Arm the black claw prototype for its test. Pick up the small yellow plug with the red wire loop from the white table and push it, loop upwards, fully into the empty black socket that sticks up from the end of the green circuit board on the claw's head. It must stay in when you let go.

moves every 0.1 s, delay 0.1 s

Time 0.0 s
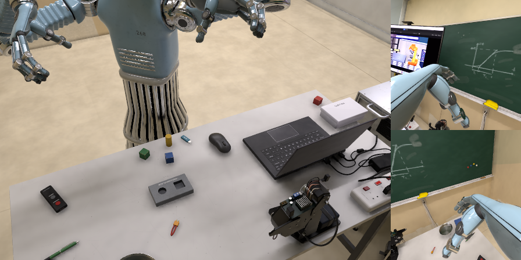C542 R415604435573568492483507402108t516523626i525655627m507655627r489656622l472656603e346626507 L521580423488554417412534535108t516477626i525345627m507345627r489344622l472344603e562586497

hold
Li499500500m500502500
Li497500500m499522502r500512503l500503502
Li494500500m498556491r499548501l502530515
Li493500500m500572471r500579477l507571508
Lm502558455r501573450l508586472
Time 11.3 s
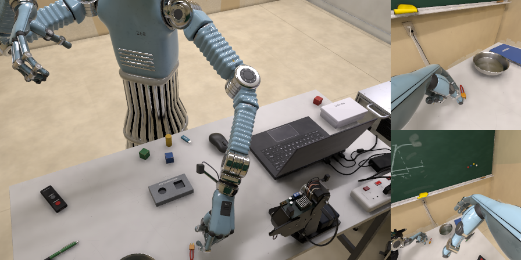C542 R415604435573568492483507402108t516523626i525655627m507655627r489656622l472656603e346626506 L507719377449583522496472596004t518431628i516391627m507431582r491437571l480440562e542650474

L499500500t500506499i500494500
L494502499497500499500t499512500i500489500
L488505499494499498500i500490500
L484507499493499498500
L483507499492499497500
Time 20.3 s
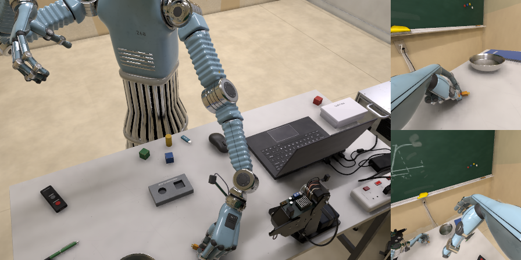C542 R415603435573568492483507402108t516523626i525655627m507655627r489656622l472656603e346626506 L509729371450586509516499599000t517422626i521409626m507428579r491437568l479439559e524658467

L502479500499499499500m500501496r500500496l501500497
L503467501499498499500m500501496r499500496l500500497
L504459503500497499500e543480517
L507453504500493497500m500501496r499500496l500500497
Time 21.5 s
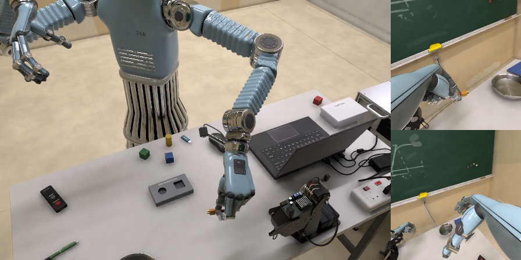C542 R415604435573568492483507402108t516523626i525655627m507655627r489656622l472656603e346626506 L521681375468595494482500598000t516422626i519408626m507426573r490436558l478438551e560625483

L530463510503484492500
L531470510504484492500
L532478510504485493500t504481492m500502498r500499499
L530485510504486494500
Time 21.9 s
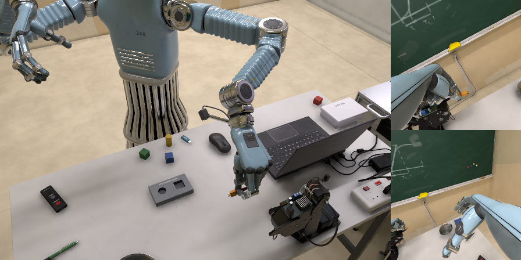C542 R415603435573568492483507402108t516523626i525655627m507655627r489656622l472656603e346626506 L534665379481598491459500591000t516422626i519408626m507426572r490436558l478438551e562614486

L528491509504487495500
L523495507504490496500
L519497506503492496500
L512498504502494497500t503482493i503517494m500501497
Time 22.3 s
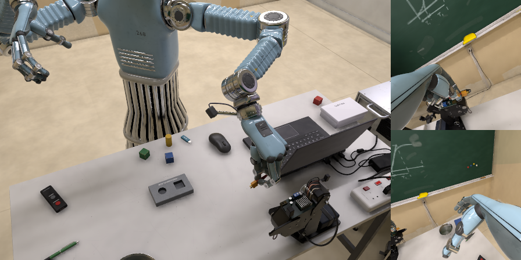C542 R415604435573568492483507402108t516523626i525655627m507655627r489656622l472656603e346626506 L547660383490599493443500582000t516422627i519409626m507426572r490435557l478438551e562609486

L505499502t503487495i502512496r500499499l500499499
Lt503491497i501508498m500501497
Li501507498
Lt501491497m500502498l502501503
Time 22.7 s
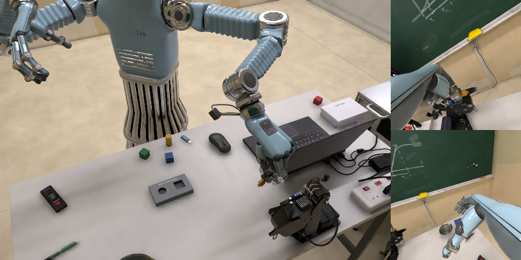C542 R415604435573568492483507402108t516523626i525655627m507655627r489656622l472656603e346626506 L550660384493600495438500579000t517422627i518408626m507426571r490435557l478437550e562609486

hold
Ll502502503
Ll502502502
Ll502502502
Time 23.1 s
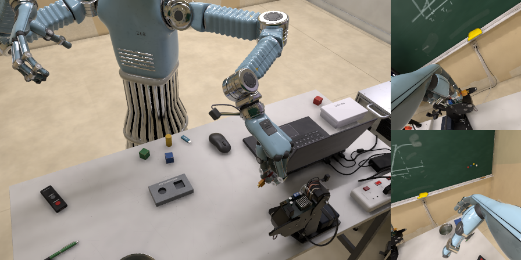C542 R415603435573568492483507402108t516523626i525655627m507655627r489656622l472656603e346626506 L550660384493600495438500579000t518423627i519407627m507427570r490435557l480439553e562609486

Ll502502502
Ll502502502
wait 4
R500503500e494496505
R500507500e489494509 L500499500e500499500
R499511500e488497508 Le500500501
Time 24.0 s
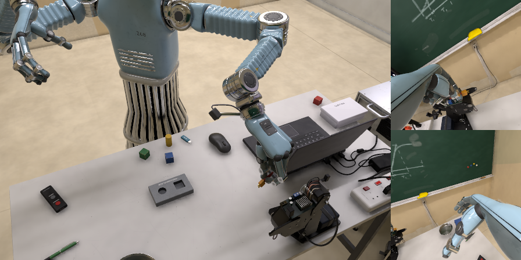C542 R415605434573568492483507402108t516523626i525655627m507655627r489656622l472656603e345625507 L550660384493600495438500579000t518423627i519407627m507427570r491435557l480442555e562610486

R499514500e489501507 L500498501e500502501
R499517500e491505505 Le499503501
R499517501e492507504 Le499502501
R500517501e493509502 Le498503501
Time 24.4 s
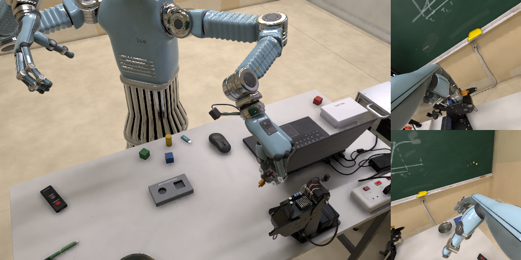C542 R415612434573568492483507402108t516523626i525655627m507655627r489656622l472656603e340626510 L550660384493600495438500579000t518423627i519407627m507427570r491435557l480442555e562610486

R500516501e494508502 L499499500e498502501
R500514501e495507502 L500500500e498502501
R500510501e496505502 Le498501501
R500506501e496502502 L500501501e498501500
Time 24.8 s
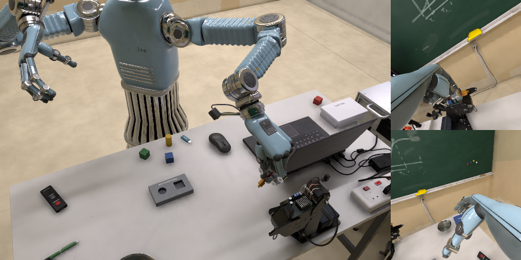C542 R415619434573568492483507402108t516523626i525655627m507655627r489656622l472656603e337630511 L550660384493600495439500579000t518423627i519407627m507427570r491435557l480442555e561611487

R500503501e497498503
L500500500
R500499501
hold
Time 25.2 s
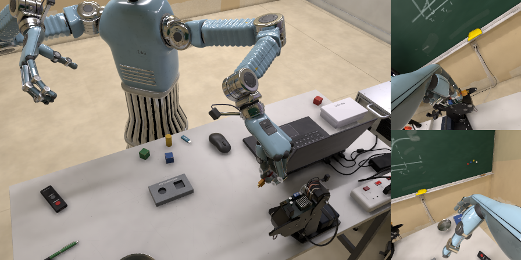C542 R415620435573568492483507402108t516523626i525655627m507655627r489656622l472656603e336629512 L550660384493600495439500579000t518423627i519407627m507427570r491435557l480442555e561611487

hold
L501500499503500497500
L502501498505500494500
L502502497507500491500
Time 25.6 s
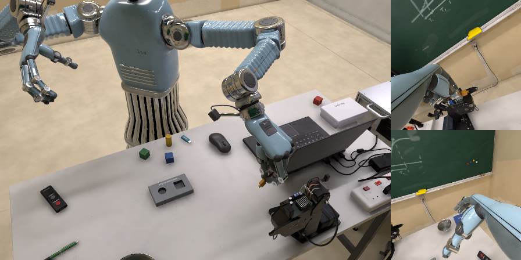C542 R415620435573568492483507402108t516523626i525655627m507655627r489656622l472656603e336629512 L551660384496600498438500579000t518423627i519407627m507427570r491435557l480442555e561614486

L502502496509501488500
L502503496511501486500
L503503495512500486500
L502503495511500486500
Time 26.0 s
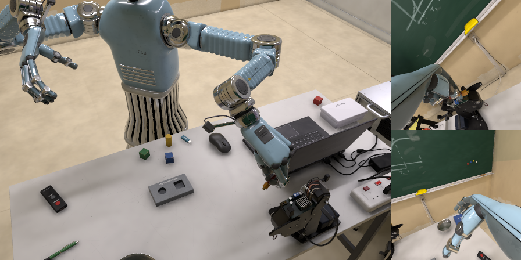C542 R415620435573568492483507402108t516523626i525655627m507655627r489656622l472656603e336629512 L553661383514598512439499579000t518423627i519407627m507427570r491435557l480442555e557623477

L502503495511501485500
L503503496511501485500
L503504496511501485500
L503505495511501486500
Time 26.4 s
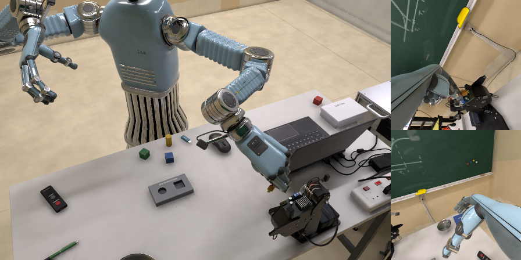C542 R415620435573568492483507402108t516523626i525655627m507655627r489656622l472656603e336629512 L555662381535589529439498580000t518423627i519407627m507427570r491435557l480442555e550629467

L504504495511500486500
L504504496511500485500
L504505496511501485500
L504506496511501486500
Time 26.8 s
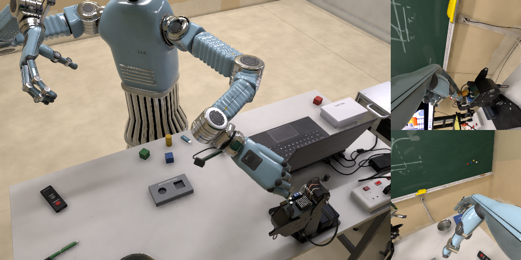C542 R415620435573568492483507402108t516523626i525655627m507655627r489656622l472656603e336629512 L558663380553573543439498579000t518423627i519407627m507427570r491435557l480442555e542632460

L504506496511501486500
L504508497510501487500
L504511497508501488500
L504512497507501490500
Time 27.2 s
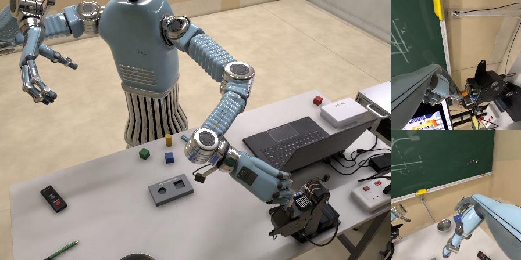C542 R415620435573568492483507402108t516523626i525655627m507655627r489656622l472656603e336629512 L560666378567552553439497579000t518423627i519407627m507427570r491435557l480442555e535635455

L503512498506500492500
L502509499504500494500
L502506499503501496500
L501503500
